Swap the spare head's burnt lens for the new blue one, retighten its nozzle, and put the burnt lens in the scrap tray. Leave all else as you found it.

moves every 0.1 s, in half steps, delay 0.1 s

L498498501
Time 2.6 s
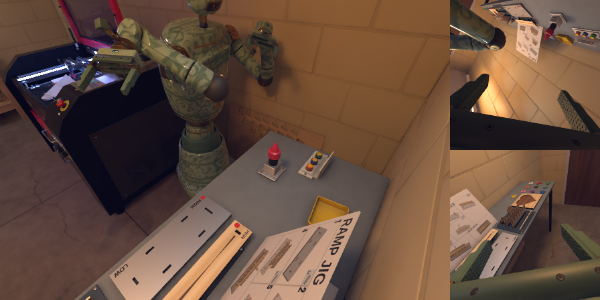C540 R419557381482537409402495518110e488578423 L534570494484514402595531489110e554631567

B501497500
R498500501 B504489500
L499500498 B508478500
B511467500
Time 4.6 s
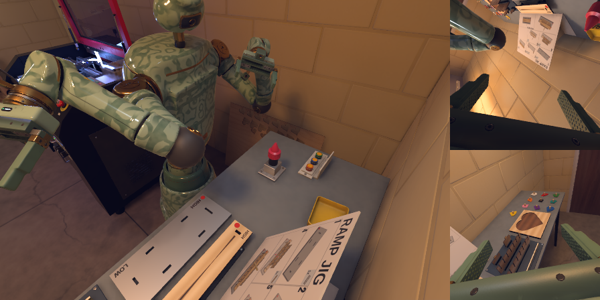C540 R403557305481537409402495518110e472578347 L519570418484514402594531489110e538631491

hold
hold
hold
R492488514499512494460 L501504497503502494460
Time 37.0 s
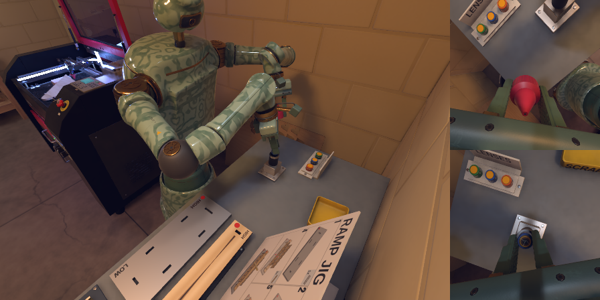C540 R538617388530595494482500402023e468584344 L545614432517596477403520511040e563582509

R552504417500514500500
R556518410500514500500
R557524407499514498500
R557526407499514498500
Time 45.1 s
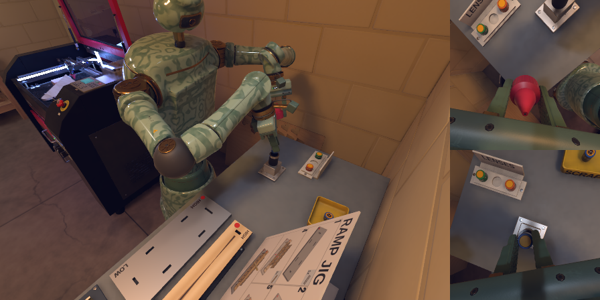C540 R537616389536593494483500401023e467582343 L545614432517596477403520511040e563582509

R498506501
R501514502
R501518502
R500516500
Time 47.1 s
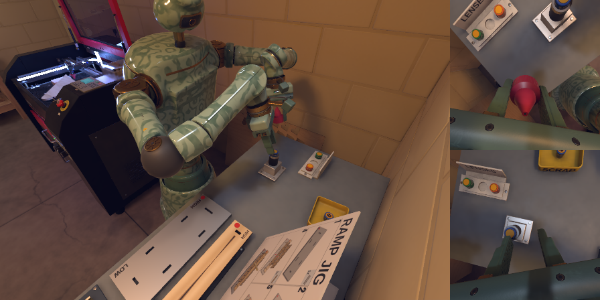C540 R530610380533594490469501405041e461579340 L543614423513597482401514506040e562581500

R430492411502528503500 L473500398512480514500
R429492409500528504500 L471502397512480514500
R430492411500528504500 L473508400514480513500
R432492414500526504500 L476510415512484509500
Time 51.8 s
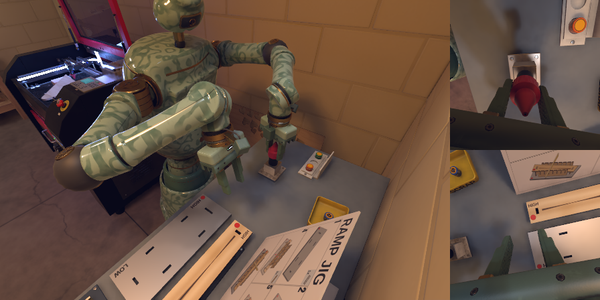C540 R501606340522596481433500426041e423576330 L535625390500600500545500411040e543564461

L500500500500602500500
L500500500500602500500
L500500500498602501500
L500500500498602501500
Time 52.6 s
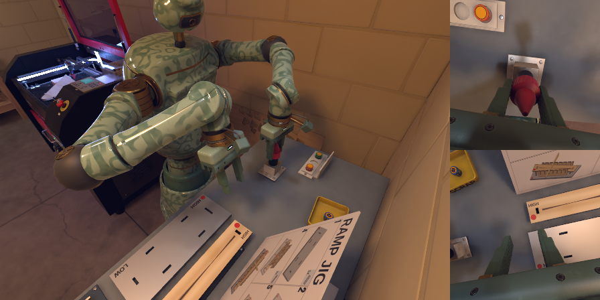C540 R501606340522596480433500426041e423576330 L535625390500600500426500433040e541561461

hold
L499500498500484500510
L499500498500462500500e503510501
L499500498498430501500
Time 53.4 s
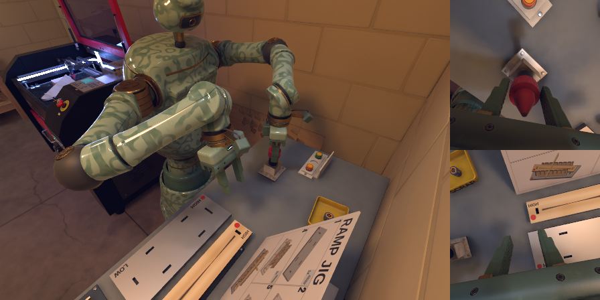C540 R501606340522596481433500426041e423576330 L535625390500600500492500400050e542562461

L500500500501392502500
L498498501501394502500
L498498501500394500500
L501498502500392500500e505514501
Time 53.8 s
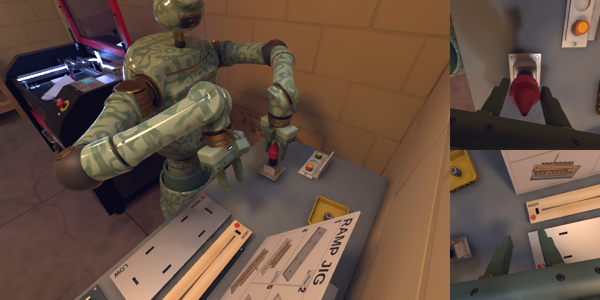C540 R501606340522596481433500426041e423576330 L535625390500600501566501424050e542564461

L501500502500392500500
L501500502500394500500
L498498501500394500500
L498498501500394500500
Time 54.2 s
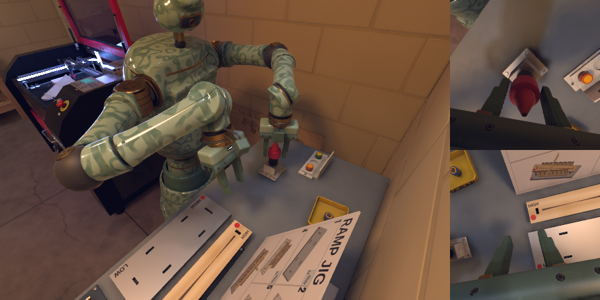C540 R501606340522596481433500426041e423576330 L535625390500600500600500494050e543566462

L498500501500394500500
L500500500500392500500
L498500501501392502500e501518497
L498498501501394502500
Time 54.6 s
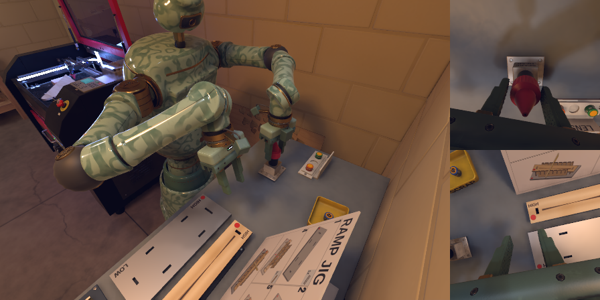C540 R501606340522596481433500426041e423576330 L535625390500600500575500567050e544568462

L498500501502392499500
L500500500502392499500
L500500500500394500500
L501498502500394500500
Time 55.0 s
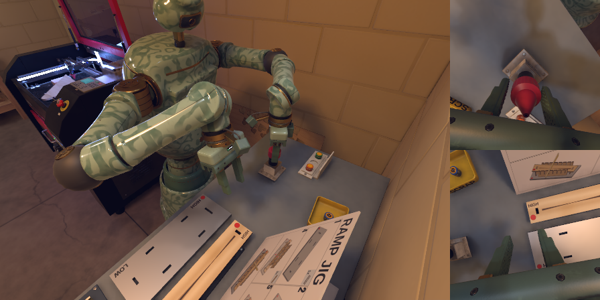C540 R501606340522596481433500426041e423576330 L535625389500600500505500600050e544571461

L499498503500392500500e502522499
L498500501500394500500
L498500501501394502500
L498500501501392502500
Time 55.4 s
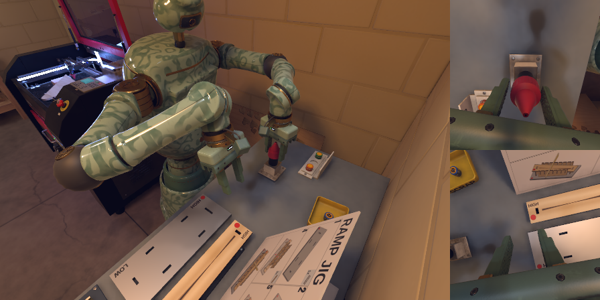C540 R501606340522596481433500426041e423576330 L535625390500600500433500574050e544576461

L498498501500392500500
L500500500502394499500
L500500500500400500500
L498500501500436500500
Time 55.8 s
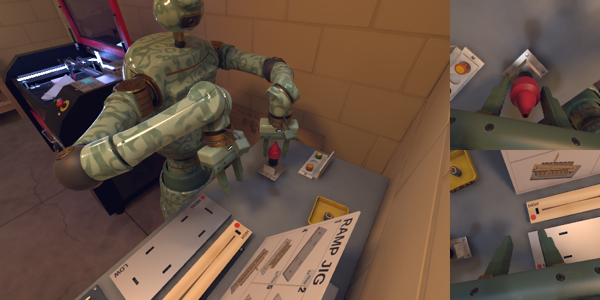C540 R501606340522596481433500426041e423576330 L535625389500600500400500504050e544579461

hold
hold
hold
L500498500500518500460
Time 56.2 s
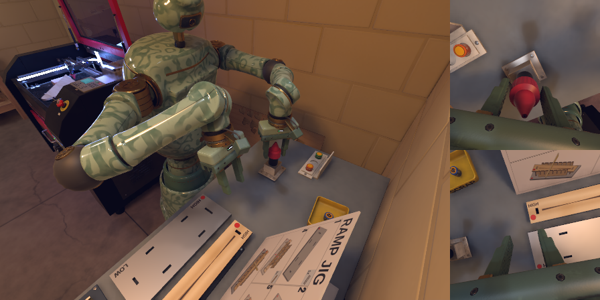C540 R501606340522596481433500426041e423576330 L535625389500600500401500485050e543580461

L500498500500538500460
L499498503500568500460
L498498501500592500500
L501498502500606500500
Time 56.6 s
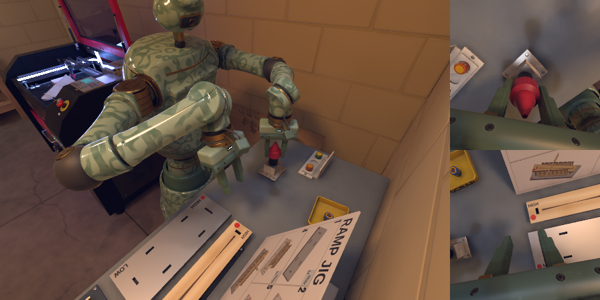C540 R501606340522596481433500426041e423576330 L535625389500600500402500522040e544579461

L500498500500610500500e500488500
L500498500500608500500
L500498500498608501500
L502498499498608501500
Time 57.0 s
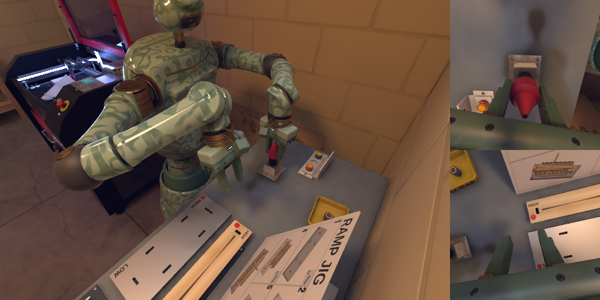C540 R501606340522596481433500426041e423576330 L534625390500600500447500585040e544576461

L502498499497608499500
L502498499497608499500
L502498499497608499500
L501498497497608499500
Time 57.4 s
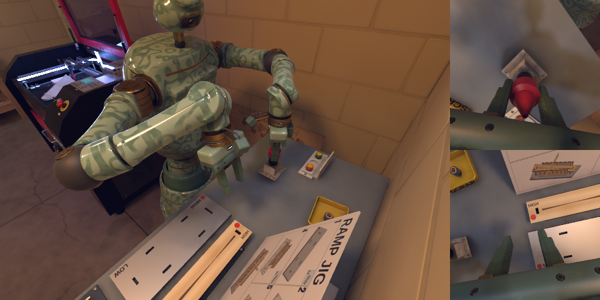C540 R501606340522596480433500426041e423576330 L534625390500600501524499597040e544572461

L502498496497608499500
L502498496497608499500
L501498495497608499500
L500498496498610501500
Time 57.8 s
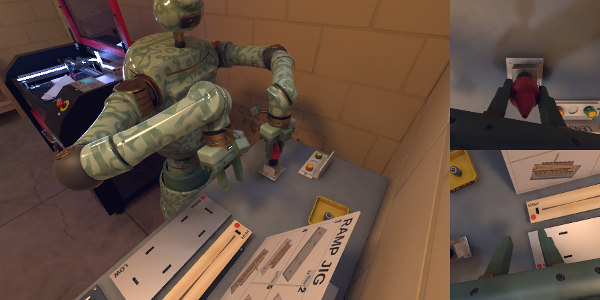C540 R501606340522596480433500426041e423576330 L535625390500600501586499551040e543568461

L500498496498610501500
R499500498 L500498496497608502500e501496502
L500498496497608502500
L499498494498608501500
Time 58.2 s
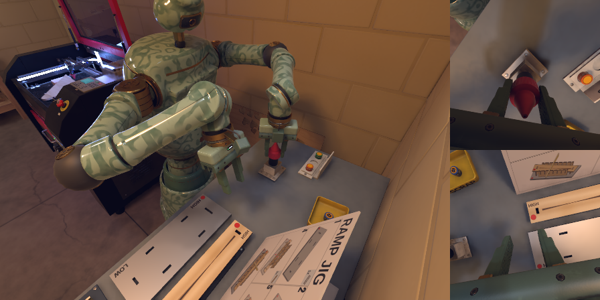C540 R501606340522596480433500426041e423576330 L535625390501600501599500483040e543566461

L497498495498608501500
L497498495498610501500
L497496495498610501500
L497496495498610501500
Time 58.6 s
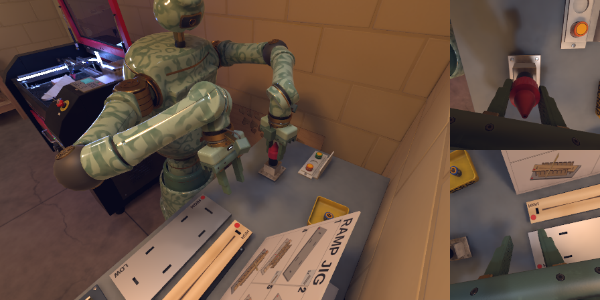C540 R501606340522596480433500426041e423576330 L535625390501600501548500412040e542564461

L495496496498608501500
L496496498498608501500
L496496498498608501500
L496496498498610501500
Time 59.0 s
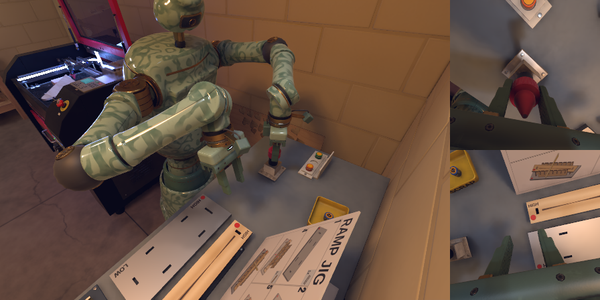C540 R501606340522596481433500426041e423576330 L535625390501600500471500404040e542562461

L496496498498602501500
L496496498498566501500
hold
hold
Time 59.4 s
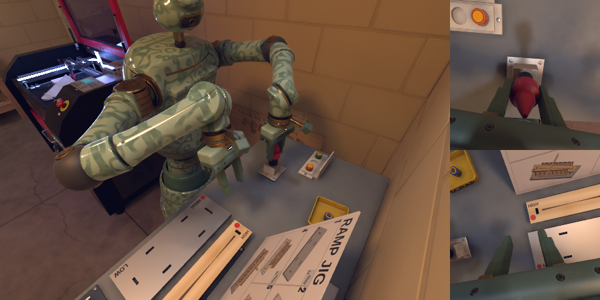C540 R501606340522596481433500426041e423576330 L535625390500600500423500436040e541561461

hold
L497496499500484500510e502508499
L497496499500462500500
L497498499499430503500
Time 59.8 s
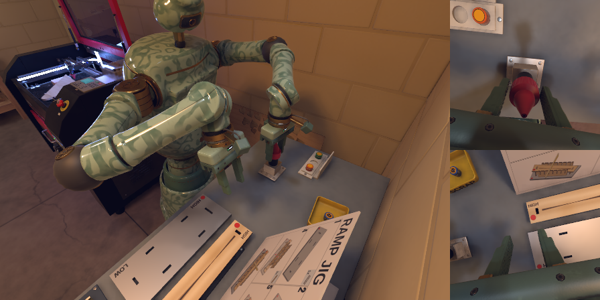C540 R501606340522596481433500426041e423576330 L535625390501600500425501433050e541561461

L498500501499406503500
L499500503500394500500
L498500501500392500500
L498498501500392500500
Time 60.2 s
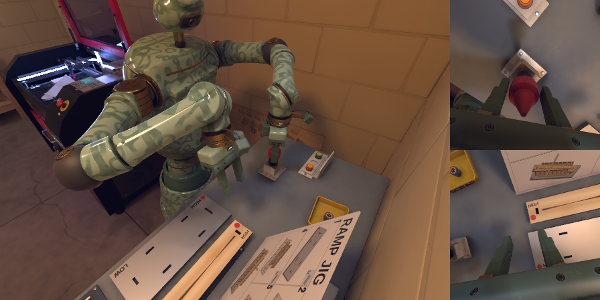C540 R501606340522596481433500426041e423576330 L535625389500600500489500401050e542562461

L501498502501394502500
L500500500501392502500
L500500500500392500500
L498498501500390500500e504514500
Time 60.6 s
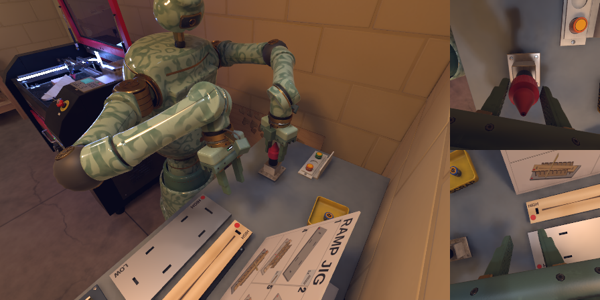C540 R501606340522596481433500426041e423576330 L535625389500600500563500422050e542564461

L499498503500392500500
L501500502500392500500
L500498500500392500500
L498500501500392500500
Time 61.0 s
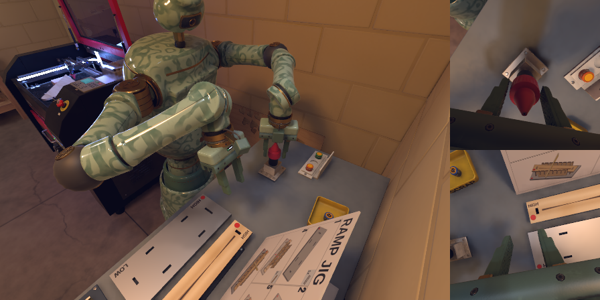C540 R501606340522596481433500426041e423576330 L535625389500600500600500491050e543566462

L498500501501392502500
L498500501501392502500
L498498501502392499500
L498498501502392499500e501520497
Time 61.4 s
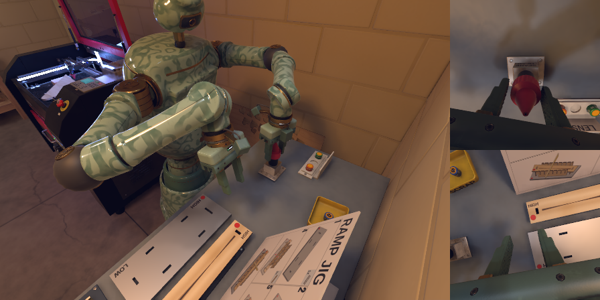C540 R501606340522596481433500426041e423576330 L535625389500600500576500565050e543568461

L498500501500392500500
L501500502500392500500
L501498502500392500500
L498498501500392500500
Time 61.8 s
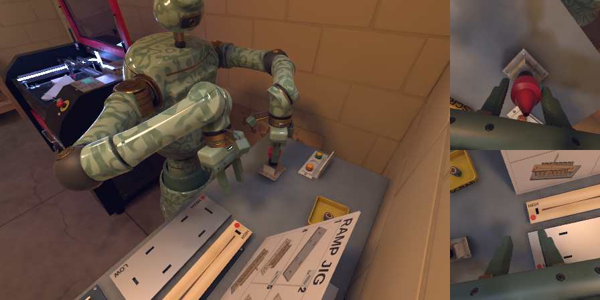C540 R501606340522596481433500426041e423576330 L535625389500600500506500600050e544572461

L498500501500392500500
L498500501501392502500
L498500501501394502500
L498500501502392499500
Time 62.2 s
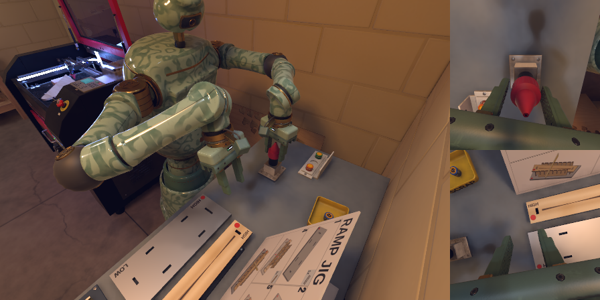C540 R501606340522596481433500426041e423576330 L535625389500600500433500574050e544575461

L500500500502392499500
L501498502500392500500
L499500503500400500500
L499500503500436500500
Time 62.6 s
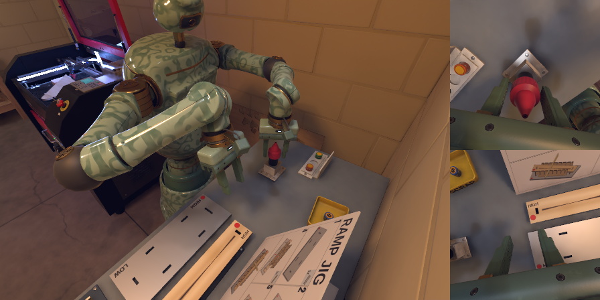C540 R501606340522596481433500426041e423576330 L535625389500600500400500504050e544578461

L498500501500476500500
hold
hold
L498498501500518500460
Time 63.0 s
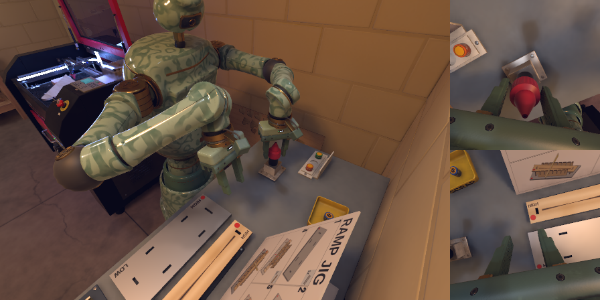C540 R501606340522596481433500426041e423576330 L535625390500600500401500485050e544580461

L498498501500538500460
L500498500500568500490e500494500
L500498500500594500490
L500498500500606500490
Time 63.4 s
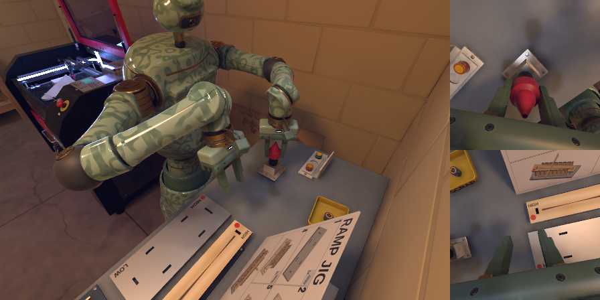C540 R501606340522596481433500426041e423576330 L535625390500600500402500522040e544579461

L500498500498608501500
L500498500498610501500
L500498500500608500500
L500498500500608500500
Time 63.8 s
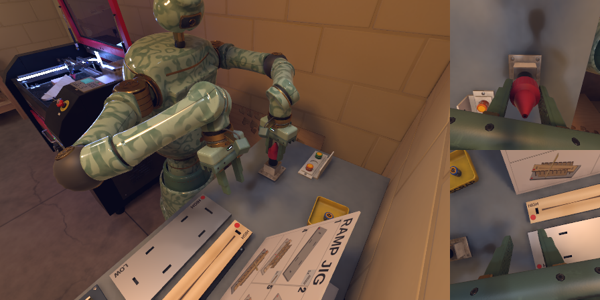C540 R501606340522596481433500426041e423576330 L535625390500600500448500585040e544575461

L502498499498608501500
L502496499498608501500
L501496497497608499500
L501496497497608499500
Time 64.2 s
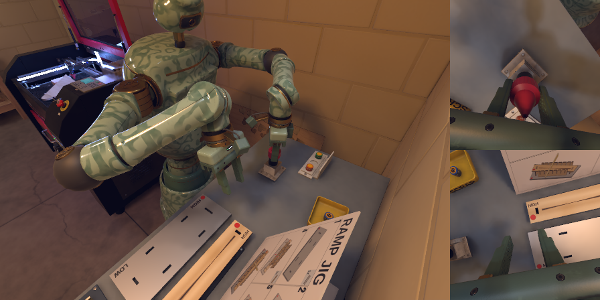C540 R501606340522596481433500426041e423576330 L535625390500600501525499597040e544571461

L501496497497608499500
L501496497497608499500e500494500
L501496497497610499500
L501496497497608499500
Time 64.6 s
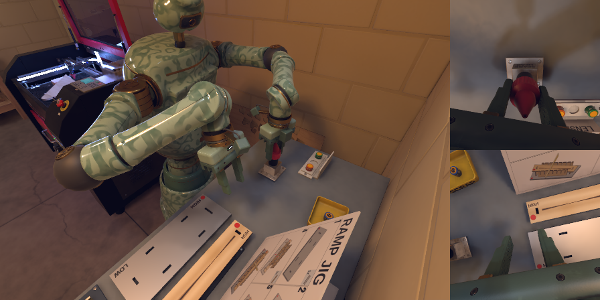C540 R501606340522596480433500426041e423576330 L535625390500600501587499550040e543568461

L500496496498608501500
L500496496498608501500
L500496496497610502500
L498496497497610502500
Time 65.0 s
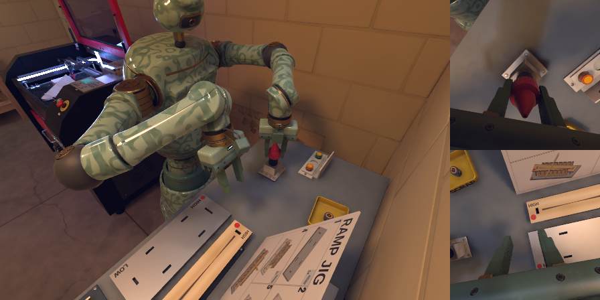C540 R501606340522596480433500426041e423576330 L535626390501600501596500473040e543566461

L498496497498610501500
L498496497498608501500
L498496497498608501500
L498496497498608501500
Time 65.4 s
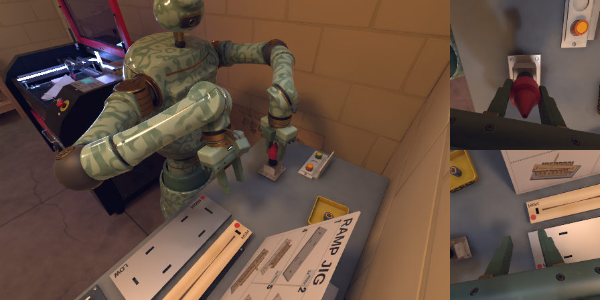C540 R501606340522596480433500426041e423576330 L535626390500600500548500412040e542564461

L498496497498610501500
L498496497498610501500
L498496497498608501500
L498496497498608501500
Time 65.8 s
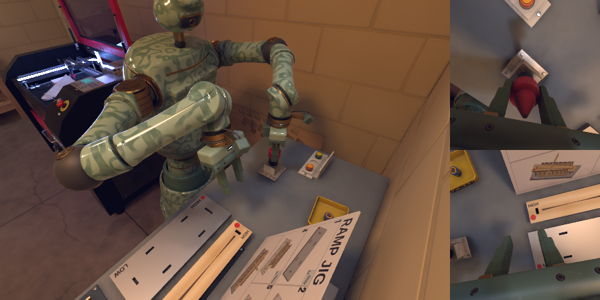C540 R501606340522596480433500426041e423576330 L535626390500600501469501405040e542562461

L498496497498602501500
L498496497498564501500
L499496498498524501500
hold
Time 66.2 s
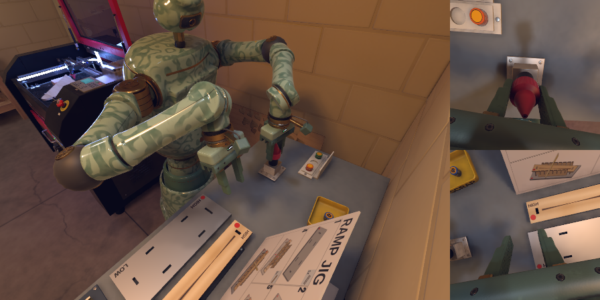C540 R501606340522596481433500426041e423576330 L535626390500600501422501437040e541561461

hold
L499496498498482501510
L499496498498460501500e504506502
L497498499498430501500
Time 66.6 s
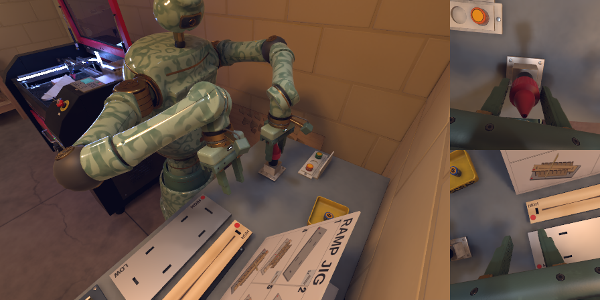C540 R501606340522596481433500426041e423576330 L535625390500600500427500432050e541561461

L498500501500404500500
L498498501501392502500
L498498501501390502500
L500498500500390500500e505512504
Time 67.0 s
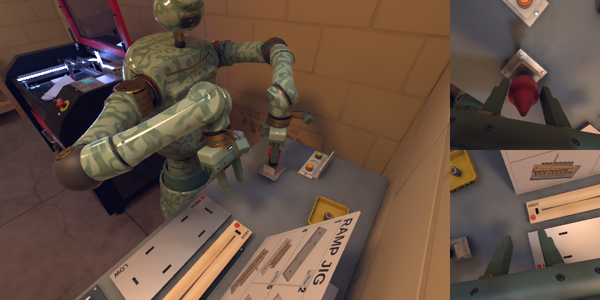C540 R501606340522596481433500426041e423576330 L535625389500600500478500403050e542562461

L500500500500390500500
L498500501500390500500
L499498503500388500500
L499498503500390500500
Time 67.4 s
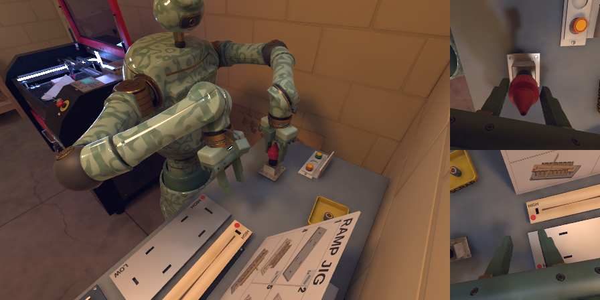C540 R501606340522596481433500426041e423576330 L535625389500600500564500423050e542564461

L500500500500390500500
L500500500501390502500
L498500501501390502500
L499498503500388500500e505518501
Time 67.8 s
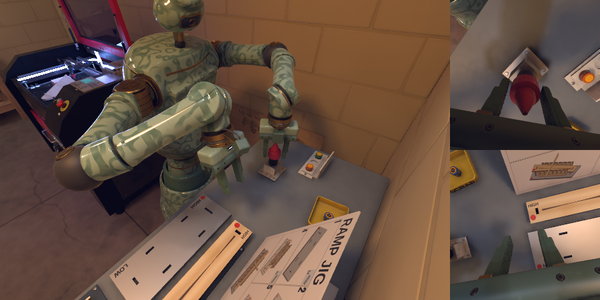C540 R501606340522596481433500426041e423576330 L535625389500600500600500493050e543566461

L498498501500390500500
L500500500500390500500
L500500500502390499500
L498500501502390499500
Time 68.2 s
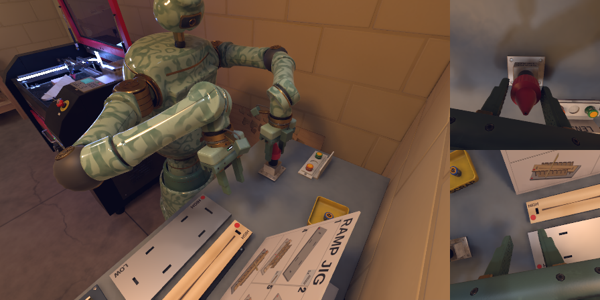C540 R501606340522596481433500426041e423576330 L535625389500600500573500568050e544569461

L498498501500398500500
L499498503500434500500
hold
L498500501500496500500
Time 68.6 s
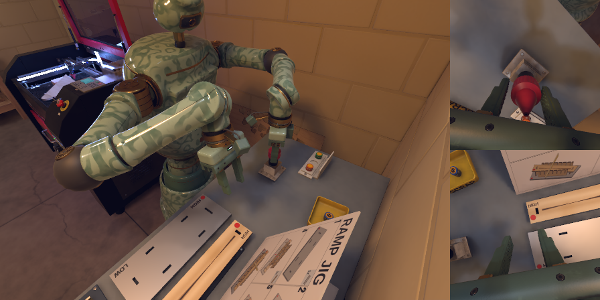C540 R501606340522596481433500426041e423576330 L535625390500600500523500597050e544571461

hold
hold
L500498500500518500460
L500498500500538500460
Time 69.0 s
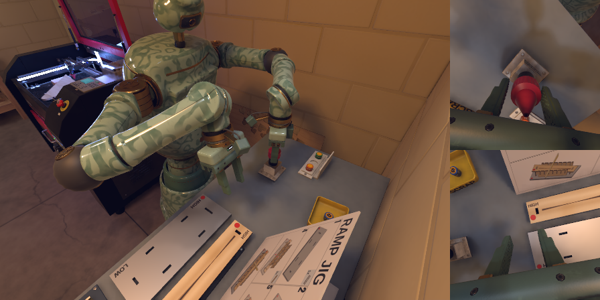C540 R501606340522596481433500426041e423576330 L535625389500600500523500597050e544571461

L500498500500568500460
L499498498498592501490
L499498498497604499490
L499498498497608499490
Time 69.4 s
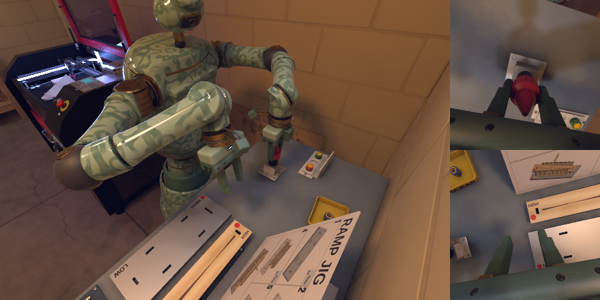C540 R501606340522596481433500426041e423576330 L535625390500600501570499571040e543569461

L499498498498606501500
L499498498498606501500
L499498498498606501500
L499498498498606501500
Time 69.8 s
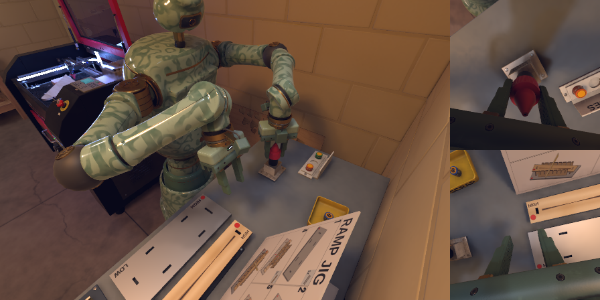C540 R501606340522596480433500426041e423576330 L535625390500600501600500500040e543566461

L499498498498606501500e501498502
L499498498498606501500
L499498498498606501500
L499498498498608501500
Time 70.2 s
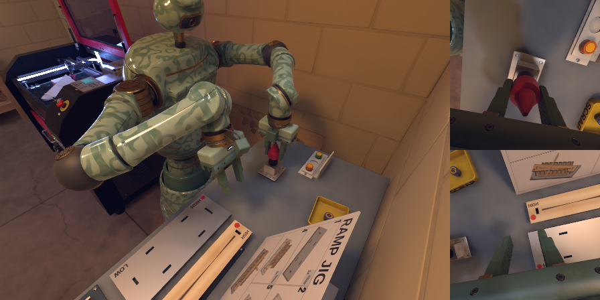C540 R501606340522596481433500426041e423576330 L535625390500600501573500431040e543565461

L502498499500600500500
L504498500499590498500
L503498498499576498500
L503498498500562500500
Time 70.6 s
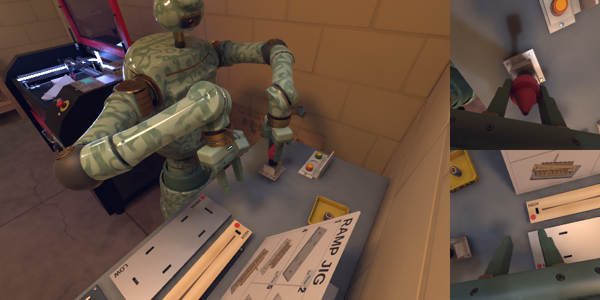C540 R501606340522596480433500426041e423576330 L535625390500600500514500401040e542563461

L501498497498538501500
hold
hold
L501498497499520498500
